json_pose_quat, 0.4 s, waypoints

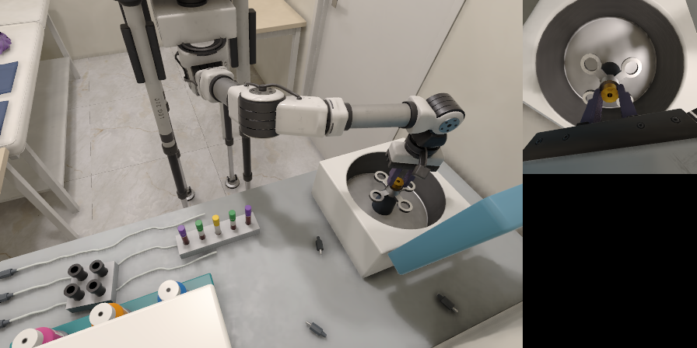R 705 386 181, 0 0 -100, -44 -90 0, 27. Base. Camera 1017 -130 775, -59 24 -77, 35 94 3
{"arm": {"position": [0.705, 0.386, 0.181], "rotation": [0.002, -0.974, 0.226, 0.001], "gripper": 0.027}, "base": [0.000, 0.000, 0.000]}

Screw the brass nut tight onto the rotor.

{"arm": {"rotation": [0.002, -0.973, 0.229, 0.001], "gripper": 0.039}}
